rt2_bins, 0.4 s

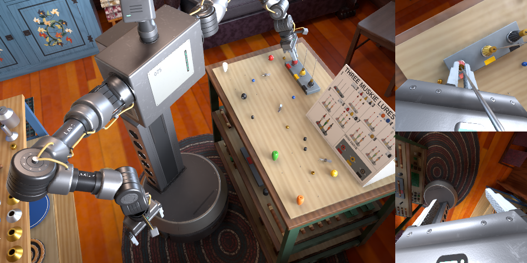R 365 -430 241, 0 0 -100, 0 -100 0, 110. L 258 722 83, 37 12 -92, 31 -95 0, 12. Base. Camera 857 -604 1355, -44 41 -80, 76 64 -9

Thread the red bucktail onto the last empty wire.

0 128 128 128 128 128 128 0 128 128 125 128 128 128 199 128 128 128
